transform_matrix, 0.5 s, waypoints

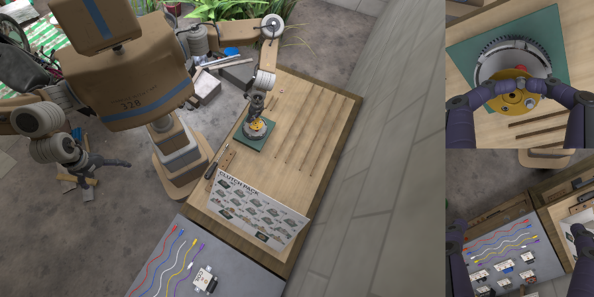R 340 -227 1274, 0 0 -100, 0 100 0, 126, tips 0 -74 146, 0 74 147. L 265 435 954, 0 0 -100, -22 98 0, 9, tips 0 14 130, 0 -11 131. Base. Camera 715 34 1961, -35 16 -92, 49 87 -4
right matrix: -1.000 0.001 -0.001 0.340 0.001 1.000 0.000 -0.227 0.001 0.000 -1.000 1.274; gripper: 0.126; thumb: 0.000 -0.074 0.146; index: 0.000 0.074 0.147
left matrix: -0.976 -0.217 0.000 0.265 -0.217 0.976 0.005 0.435 -0.001 0.005 -1.000 0.954; gripper: 0.009; thumb: 0.000 0.014 0.130; index: 0.000 -0.011 0.131
base: 0.000 0.000 0.000

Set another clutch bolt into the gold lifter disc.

right matrix: -1.000 0.001 0.000 0.340 0.001 1.000 0.001 -0.227 0.000 0.001 -1.000 1.274
left matrix: -0.553 0.833 0.004 0.267 0.833 0.553 -0.005 0.434 -0.006 0.001 -1.000 0.955; gripper: 0.000; thumb: 0.000 0.004 0.125; index: 0.000 0.004 0.121
